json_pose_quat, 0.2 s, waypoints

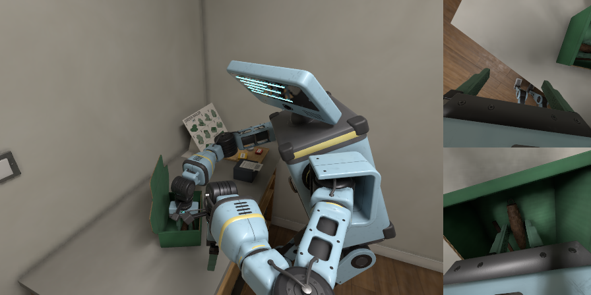R 537 73 19, 7 1 -100, 99 10 7, 34. L 392 290 157, 16 2 -99, 10 -99 0, 110. Base. Camera 304 798 754, 9 -89 -44, -100 -9 -2
{"right": {"position": [0.537, 0.073, 0.019], "rotation": [0.024, 0.670, 0.742, 0.025], "gripper": 0.034}, "left": {"position": [0.392, 0.290, 0.157], "rotation": [0.005, -0.995, -0.052, -0.082], "gripper": 0.110}, "base": [0.000, 0.000, 0.000]}

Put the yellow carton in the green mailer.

{"right": {"position": [0.538, 0.073, 0.019], "rotation": [0.024, 0.670, 0.741, 0.025]}}
